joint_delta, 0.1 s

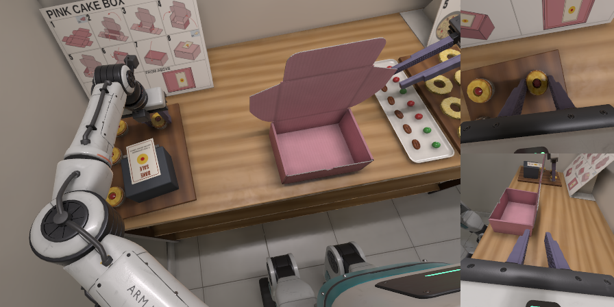R joints 90 56 -93 73 -35 73 -82, 536 -203 162, 1 82 -57, 100 -1 0, 35. L joints 92 48 -104 54 98 -67 5, 632 450 33, 24 0 -97, 0 -100 0, 50. Torso joints 323. Base. Camera 209 248 627, 41 0 -91, -17 -98 -8

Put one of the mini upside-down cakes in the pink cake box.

R500501500501500500499500 L506502502503498493502499 B500500500
